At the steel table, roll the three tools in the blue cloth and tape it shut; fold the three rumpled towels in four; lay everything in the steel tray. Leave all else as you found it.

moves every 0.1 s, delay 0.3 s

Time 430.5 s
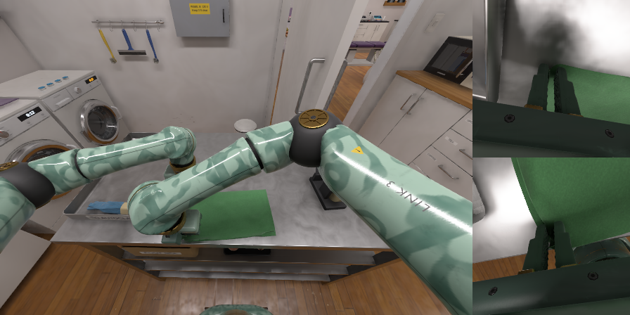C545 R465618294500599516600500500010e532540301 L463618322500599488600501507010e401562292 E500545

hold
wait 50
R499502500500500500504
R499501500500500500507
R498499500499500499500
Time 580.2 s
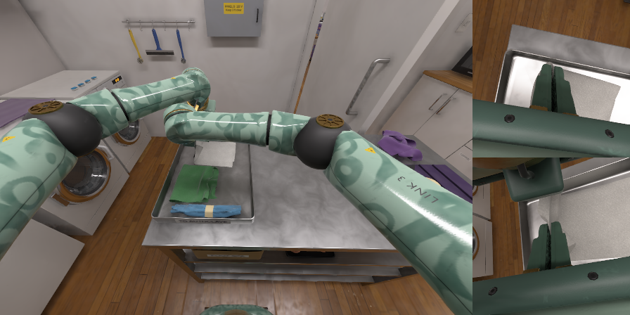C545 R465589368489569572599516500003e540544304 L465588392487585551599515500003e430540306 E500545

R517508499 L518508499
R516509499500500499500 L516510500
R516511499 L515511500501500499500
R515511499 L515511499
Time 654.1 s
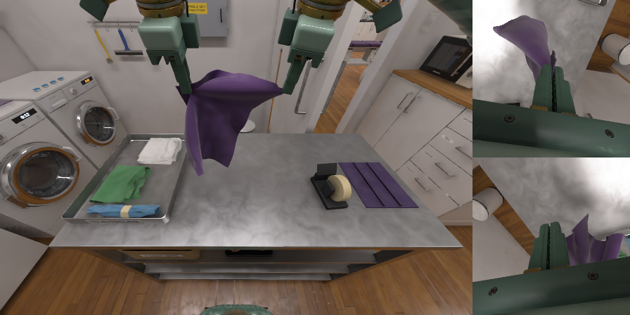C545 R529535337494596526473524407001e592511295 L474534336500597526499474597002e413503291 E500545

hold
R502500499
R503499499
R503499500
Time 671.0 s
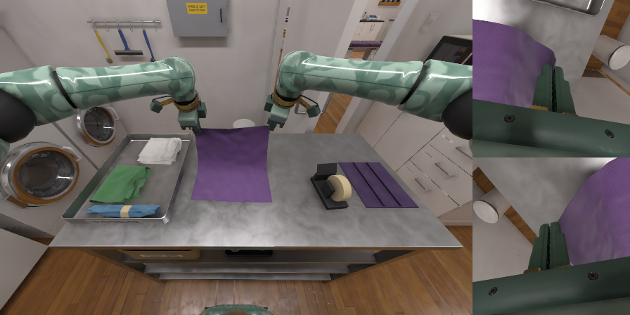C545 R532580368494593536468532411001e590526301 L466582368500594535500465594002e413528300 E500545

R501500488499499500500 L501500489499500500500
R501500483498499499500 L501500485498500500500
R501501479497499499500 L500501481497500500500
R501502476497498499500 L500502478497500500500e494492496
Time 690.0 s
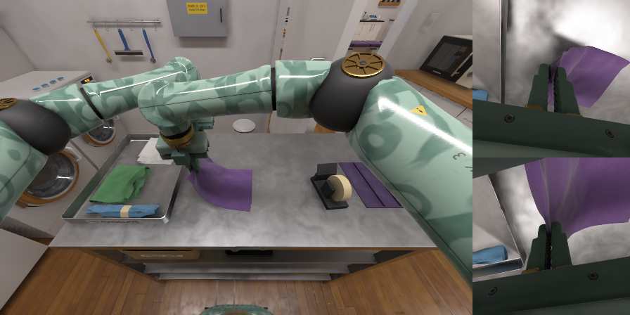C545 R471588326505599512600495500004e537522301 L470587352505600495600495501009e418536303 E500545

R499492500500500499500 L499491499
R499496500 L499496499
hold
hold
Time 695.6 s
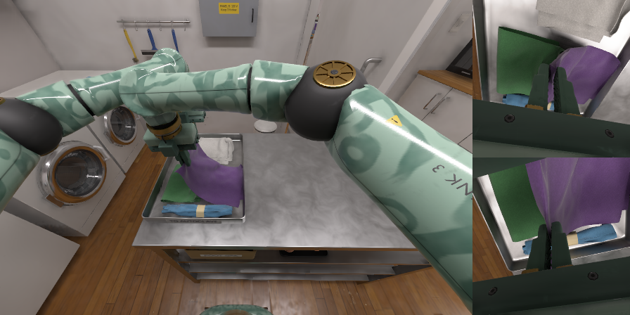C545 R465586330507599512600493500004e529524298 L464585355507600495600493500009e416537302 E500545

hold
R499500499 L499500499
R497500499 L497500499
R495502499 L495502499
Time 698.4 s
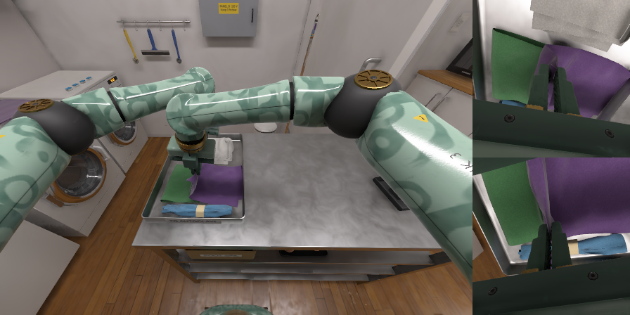C545 R471595329487598513599513500004e548528305 L471594355487599495599513500009e428539305 E500545

R516505497499500505500 L516505497501500505500
R515506497500500505500 L514507497501500505500
R514507497500500505500 L513507497500500505500
R512508497500500504500 L512507498500500504500
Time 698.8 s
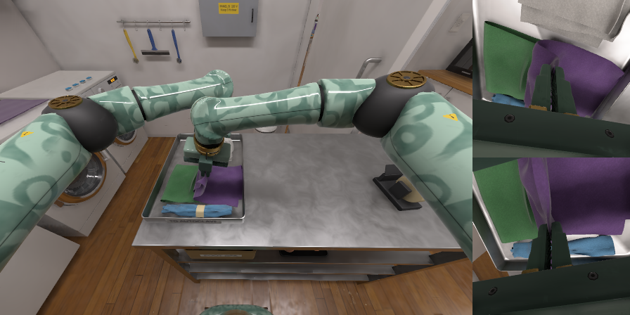C545 R478596328479597513598522500004e560529306 L478595354479598495598521500004e438538306 E500545

R510507498500500503500 L511507498500500504500
R507504498500500502500 L507505498
R504503498500500502500 L504502499
R502501499 L502501499501500501500
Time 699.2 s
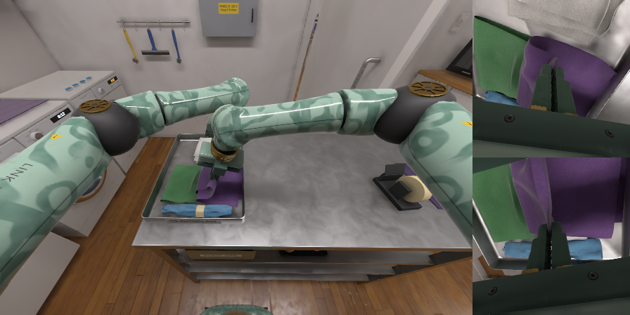C545 R484599327472595513596529500004e570533306 L484598353471596495596529500003e447540306 E500545

hold
hold
hold
hold
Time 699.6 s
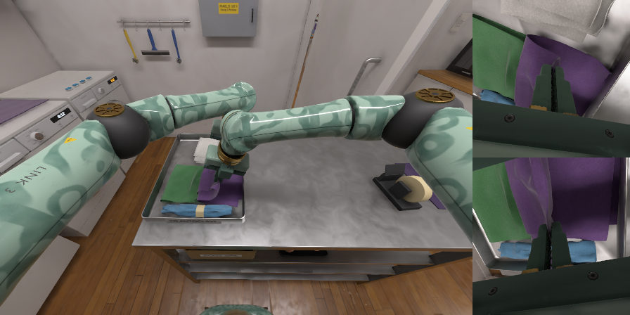C545 R487601327469594513595531500004e574535306 L486600353469595495595531500003e451541306 E500545

R501501499 L501500500
R502503499 L502502499
R504505499499500502500 L505505498500500501500
R506508498 L507508498500501502500
R508510498500500502500 L509509498500501502500
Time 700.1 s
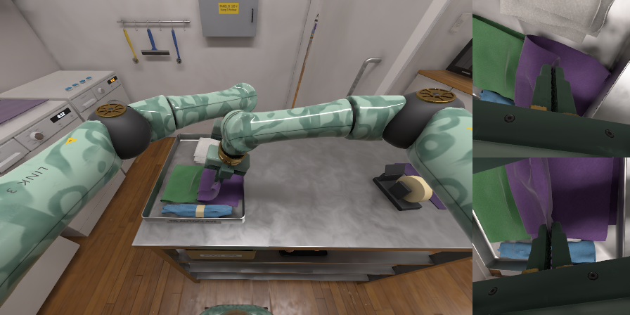C545 R487601327469594513595531500004e574535306 L487600353469595496595532501003e452541306 E500545

R508511497500500503500 L508510498500500502500
R508511497 L508511498500500502500
R507511498500500502500 L507511498500500502500
R506510498 L506511497
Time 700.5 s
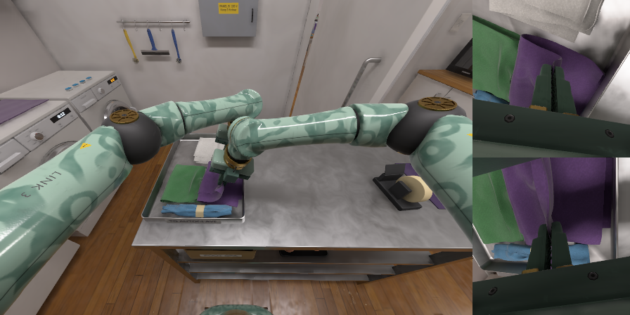C545 R490605327466593512594534500004e577538306 L490604352466594495594534500003e456543305 E500545

R506510498 L506510498
R505509498500500501500 L505508498500501501500
R504507499 L505507498
R503505499 L503505499
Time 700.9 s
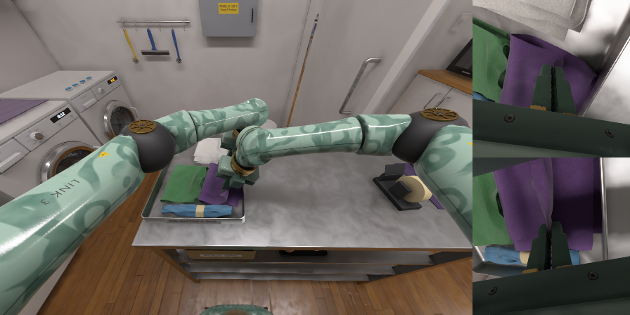C545 R493610326464592512593536500004e582542305 L493609351464593495593536500003e462547303 E500545

R501503499 L502503499
R500501499
hold
hold
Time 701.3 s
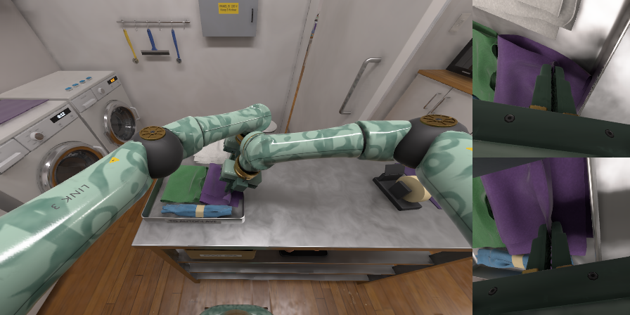C545 R495613326463592512593537500004e584544304 L494612351463593495593537499003e465549302 E500545

hold
R500499500500500499505 L500500500500499499505
R500499500500500498500 L500500500500499498500
R501500499500500497506 L500500500500500497507
R501500499500500496500 L501499499500500497500
R501499500500500496507 L501499499500500496507
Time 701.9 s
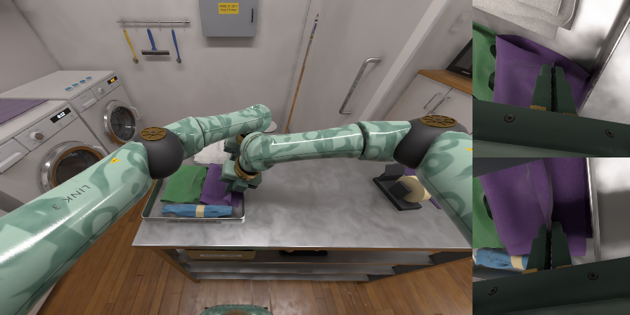C545 R495613326464592512593537500008e584545304 L495612351464593495593536500007e465550302 E500545

R501499500500500496500 L500500500501500496500
R501500500500500495505 L500500500501499496505
R502500499500500494500 L501500500500499494500
R503500499500500493500 L503500499500500493500e487496503
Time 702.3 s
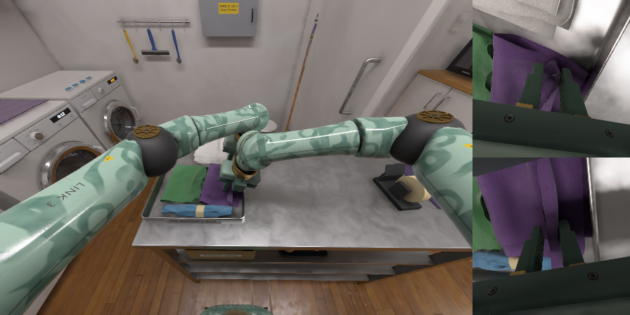C545 R495613326468594512595532500021e581543305 L495612351468595495595532500021e462549303 E500545

R503500500500500492500 L504500499500500492500
R505500500500500491500 L505500500500500490500
R505500499500500490500 L504500500500500489500
R505499500500500489500 L504499499500500490500
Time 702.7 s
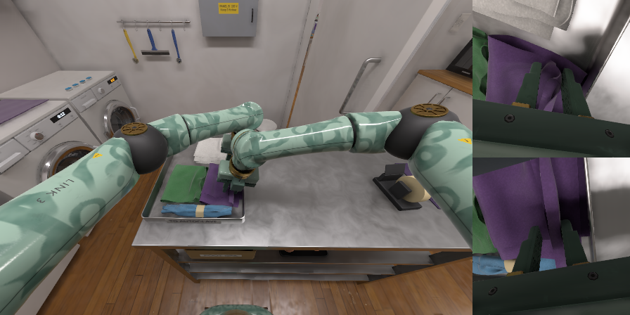C545 R496613325477597512597524500026e577540306 L495613351476597496597524501026e457549304 E500545

R505497500500500490500 L504496499500500491500
R504493499500500492503 L504494499499500492503
R504491499500500494500 L505491499499500493500
R505489500500500495500 L504489500500500495500
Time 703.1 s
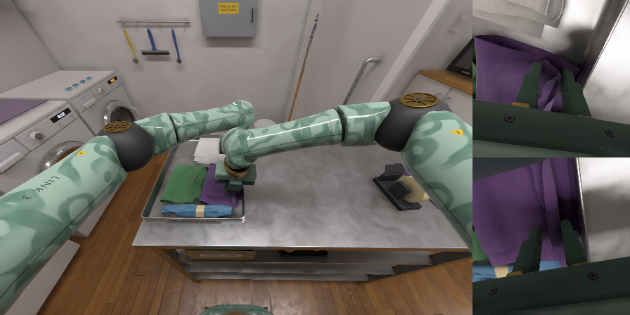C545 R498614326491599512600509500026e571536306 L498613351491600496600509500026e449549306 E500545

R506488499500500495500 L506488500500500496500
R508488499500500496500 L508488499500500496500
R510489500 L510488499
R510488500500500499503 L510488500500500499503
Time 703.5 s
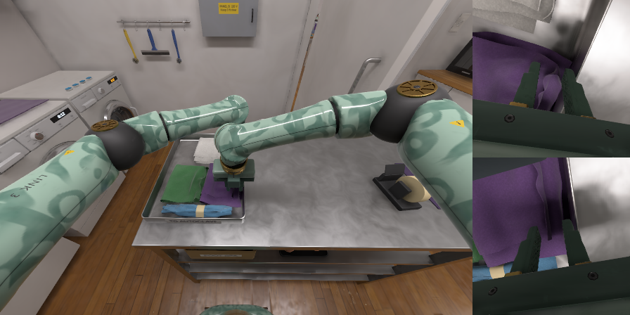C545 R500610326501599512600499500029e567531306 L499609351501600495600499500029e445548306 E500545

R510486499 L511486499
R509485499 L509485499
R507484499500500501500 L506484499500500501500
R505486499 L505485500500500502500
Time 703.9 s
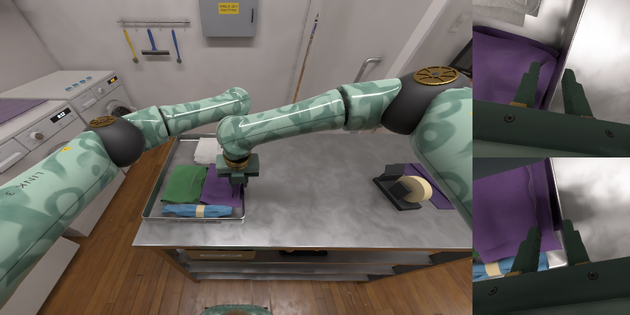C545 R504605326505599512600495500032e569527306 L503604351505600495600495500032e446546306 E500545

R504489500500500501500 L504489500
R502493500500500501503 L503493499500500501503
hold
hold
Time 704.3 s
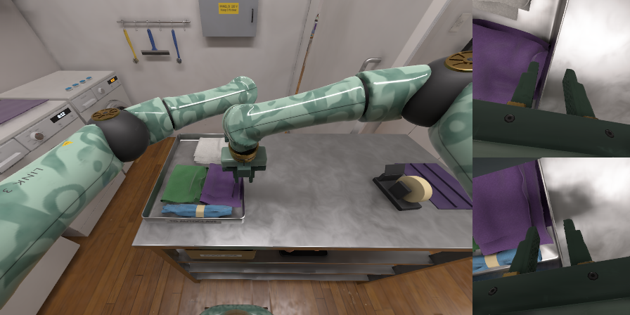C545 R507598325504599512600496500032e573522304 L507598351504600495600496500032e450543306 E500545

hold
hold
hold
R498501499 L498501499
R495503498500500500492 L495503498500500500491
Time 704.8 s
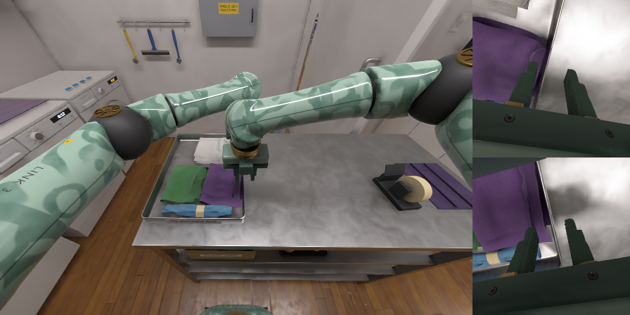C545 R508597326503599512600497500035e574522304 L507596351503600495600497500035e452542306 E500545

R491507497 L490506497
R487510497499500501489 L486509496500500501493
R483512496499500502500 L483512495
R482513495500500502493 L482514494500500501494e480503501
R483514495 L483514494500500501500
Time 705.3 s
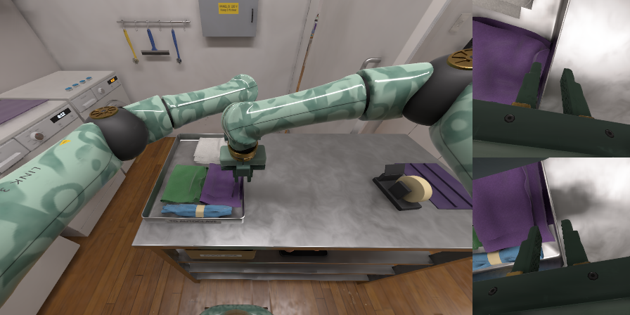C545 R505598325503599512600497500027e572523305 L505598350503600495600497500026e449542306 E500545

R485514496500500501497 L485514495500500501496
R488514498 L488514497
R490514499 L491513499
R493513500 L493512499
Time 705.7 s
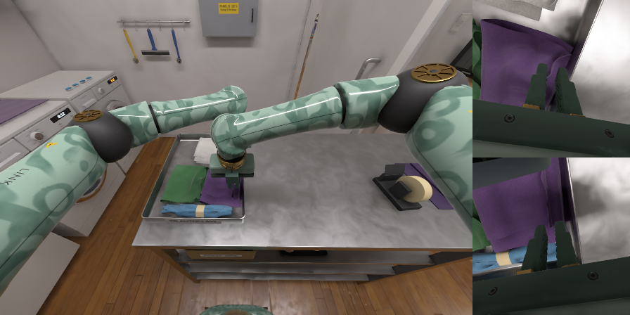C545 R498604323501599511600499500012e565527306 L498604348501600496600499500013e440544306 E500545

R496513499 L495511499
R498511499 L498509500
R500508499 L501507500
R501505500 L502505499
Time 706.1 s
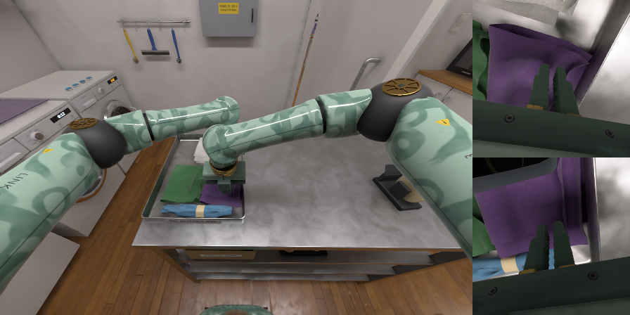C545 R493611323501599510600499500008e561532307 L493610347501600495600499500008e436548306 E500545

R501503500 L501503499
hold
R500500499
hold
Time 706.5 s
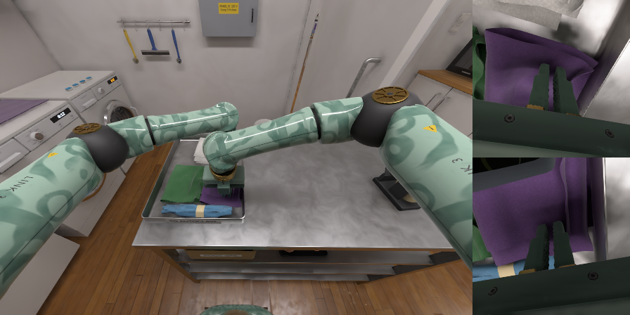C545 R493615323501599511600500500008e560534307 L493614348501600495600499500008e436550306 E500545

hold
R501500499
R502500499 L502499500
R504500499 L504499499
R505500500 L505500499500500501500
R505500500499500501500 L506500500
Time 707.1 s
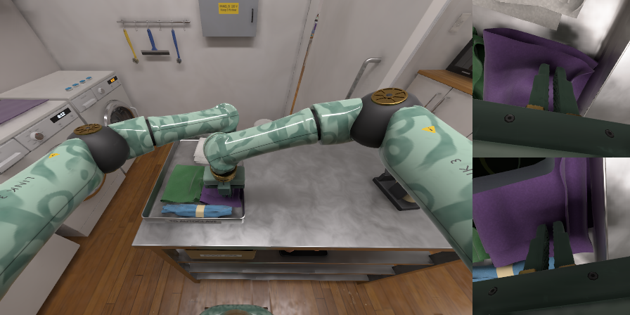C545 R493615323500599511600500500008e560535307 L493614348501600495600499500008e437551306 E500545

R505501499 L506500500
R506501499 L506500499
R506500499 L505500499500501500497
R505500500 L505500499
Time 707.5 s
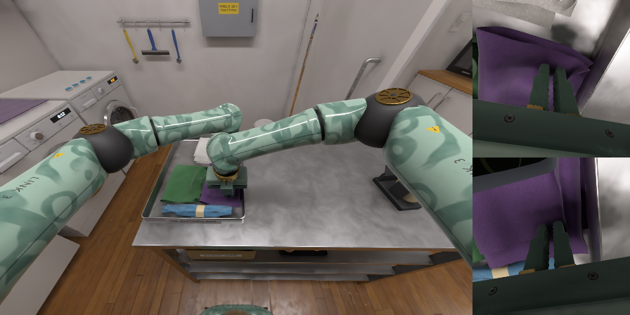C545 R495616323500599510600500500008e562535307 L495614348500600495600500500008e439551306 E500545

R505500500 L506500499501500500505
R506500499 L506500500
R506500499500500500497 L506500499500500500500
R505501499 L505500499
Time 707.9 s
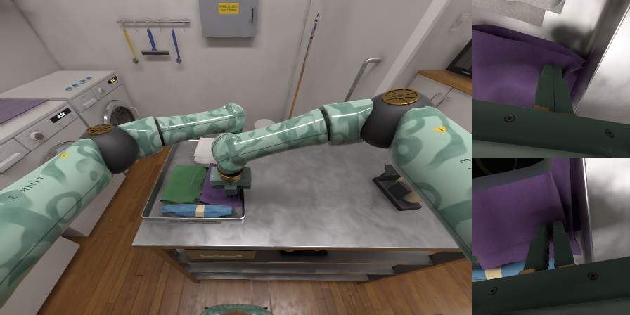C545 R497616323499600510600501500008e565535307 L497614348500600495600500499000e442551306 E500545

R504501500500500500505 L505499499
R503500500 L503499500
R502499499
L501500499
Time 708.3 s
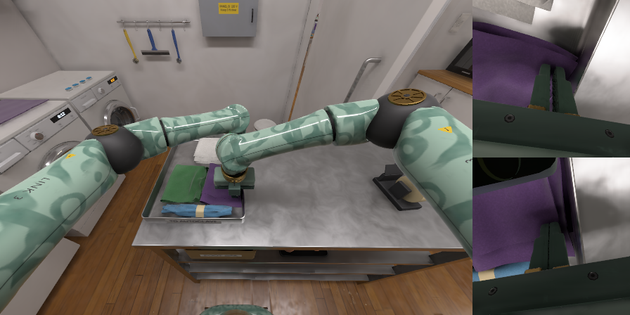C545 R500617323499600510600501500000e567535307 L500615348500600495600500500006e444551306 E500545

hold
hold
hold
hold
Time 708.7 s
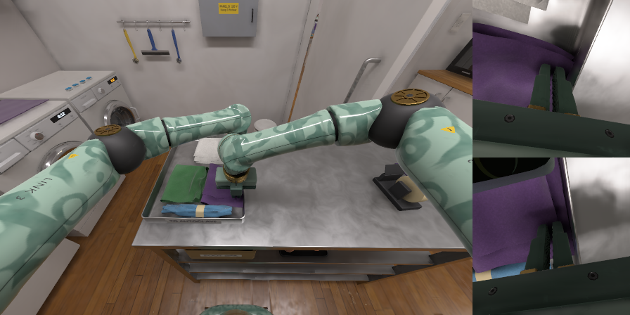C545 R501617323499600510600501500006e568535307 L501614348500600495600500500006e445551306 E500545

R500498500 L499497500
R500495500 L499495500
R500490499 L500491500
R501486499500500499503 L500486500500500500503
R501482500501500499500 L500482499
R502479499501500500515 L499480499500499500516
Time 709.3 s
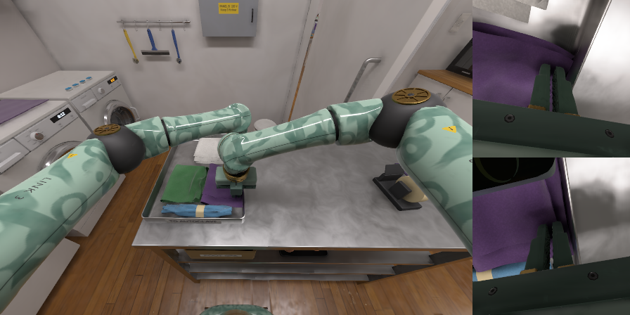C545 R501616323499600510600501500006e568534307 L501614348500600495600500500006e445551306 E500545

R505475499500500500500 L497475500500498500500
R508472498500500500526 L495470500500497500526
R512469497 L491465499500496500500
R516467496500500499515 L487462498501494500516
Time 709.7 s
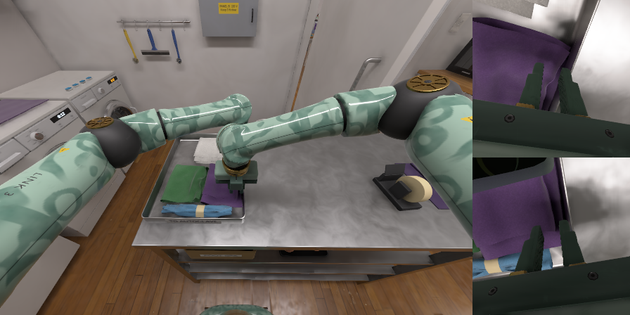C545 R501608323500599511600500500023e569529306 L501606348500600496600500500023e444547306 E500545

R519469495499499499500 L483465496501493501500e481473498
R522472494499497499509 L477468494500492501508
R525477493499496499500 L471473491500490501500
R527480492499496499508 L466476488500488500508
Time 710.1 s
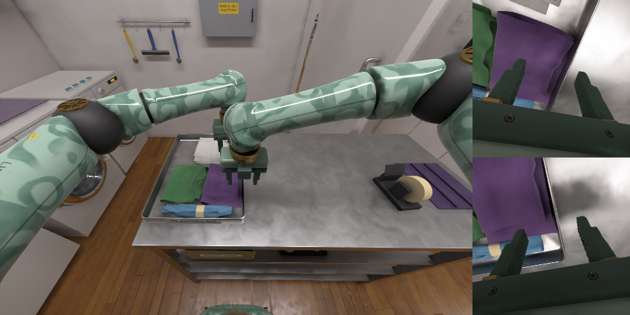C545 R507595322500599511600500500064e575520303 L497592347501600497600500507065e438538306 E500545

R528482492498496500500 L464479487500488500500
R528483492498495499509 L464479487500488501509
R529484492499495499500 L464480487500488501500
R529483492499495499508 L463480486500488501509
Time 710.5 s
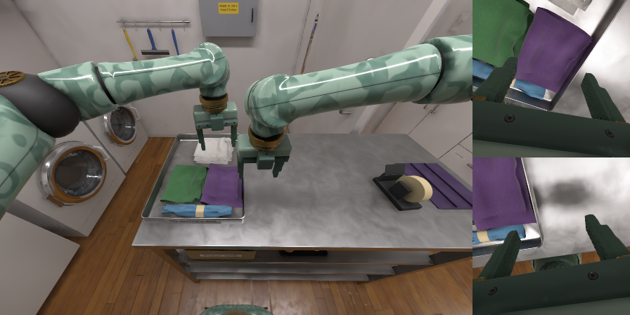C545 R517584319500599510600499505081e587513298 L485579343501600498598500522081e425528304 E500545

R528484491498495499500 L463480486500488501500
R528485492498495499504 L464481485500487501503
R529487492498495499500 L464483483500486501500
R529488491498495499500 L464485480500486501500
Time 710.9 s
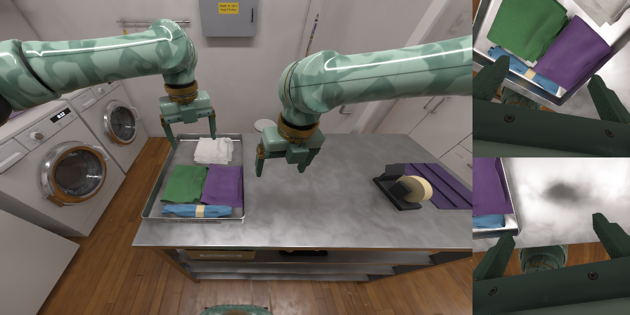C545 R530576316500600509599499513098e599511291 L469570337501600500592500539099e410521297 E500545

R529489491498495499500 L464488478500486500500
R529490491497494499505 L463489477499486500505
R529492491497494500500 L464489477499485501500
R529492491497494500503 L465489477499485501503
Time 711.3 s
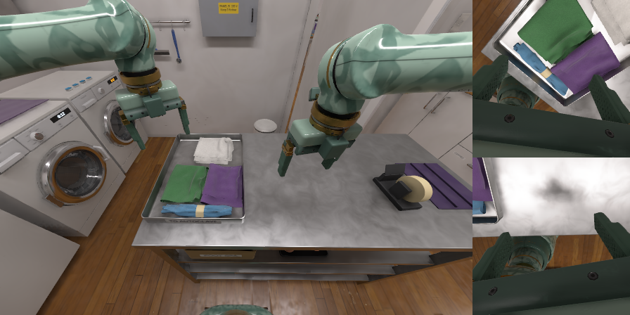C545 R543570312500600506598499520102e610510283 L453563330500600501582500557102e396515287 E500545

R526492491497495499500 L468491478499487501500
R522493493498496499500 L472492482499489501500
R516496495498497499500 L480495488499492500500
R510498497499498499500 L488497492499495500500
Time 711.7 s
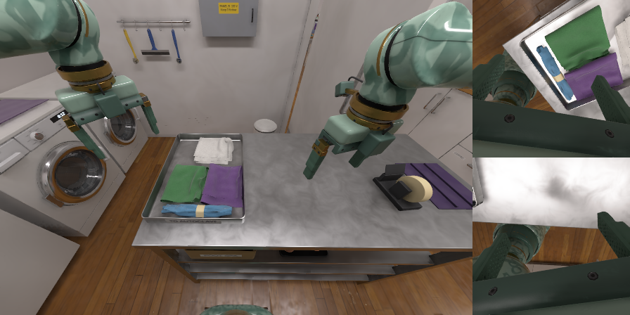C545 R556566308499600503596500529110e621513273 L438558320500600501568499574110e383514274 E500545

R505499499
hold
hold
hold
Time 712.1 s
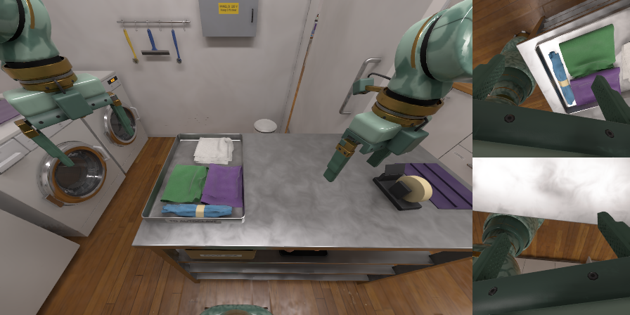C545 R563564306500600500594500534110e625514268 L429556314501600500558499582110e377514265 E500545

hold
hold
hold
hold
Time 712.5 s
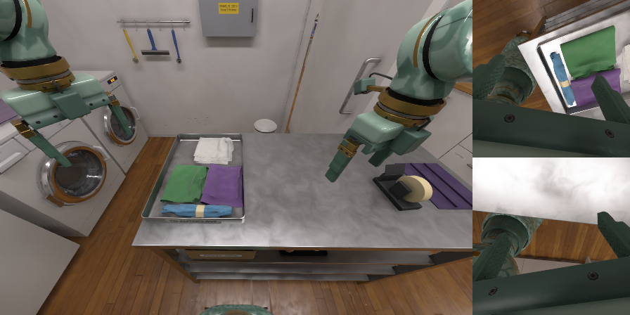C545 R563564306500600500594500534110e625514268 L429556314500600500558500582110e377514265 E500545

hold
hold
hold
hold
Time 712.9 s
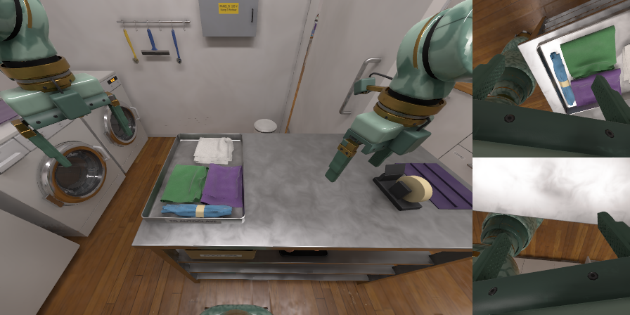C545 R563564306500600500594499534110e625514268 L429556314500600500558500582110e377514265 E500545

hold
hold
hold
hold
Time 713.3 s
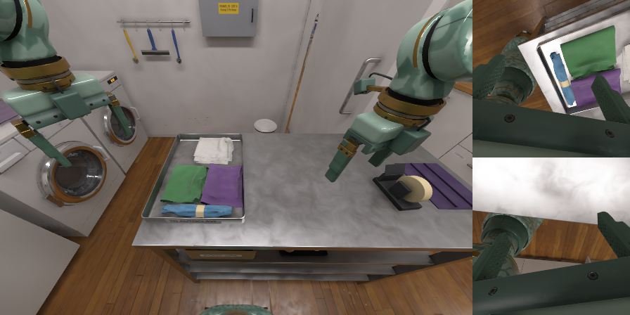C545 R563564306500600500594499534110e625514268 L429556314500600500558500582110e377514265 E500545

done
